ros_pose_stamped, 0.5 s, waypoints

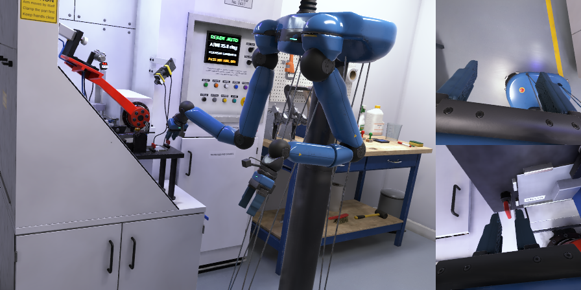R 376 -596 1019, 16 -62 -77, 97 25 0, 24. L 272 242 965, 42 6 -90, -12 -99 -12, 94. Base. Camera 823 1468 1457, -32 -92 -21, -95 30 11
right_pose: {position: {x: 0.3758, y: -0.5964, z: 1.0188}, orientation: {x: 0.577, y: 0.742, z: -0.210, w: 0.269}}
right_gripper: {position: 0.0241}
left_pose: {position: {x: 0.2725, y: 0.2418, z: 0.9648}, orientation: {x: -0.973, y: 0.070, z: -0.214, w: 0.047}}
left_gripper: {position: 0.0940}
base: {forward: 0.0000, left: 0.0000, turn_left: 0.000}

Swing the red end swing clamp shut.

right_pose: {position: {x: 0.3808, y: -0.6146, z: 0.9951}, orientation: {x: 0.577, y: 0.741, z: -0.209, w: 0.272}}
left_pose: {position: {x: 0.2727, y: 0.2415, z: 0.9648}, orientation: {x: -0.973, y: 0.070, z: -0.214, w: 0.047}}
base: {forward: -0.0001, left: -0.0001, turn_left: 0.000}
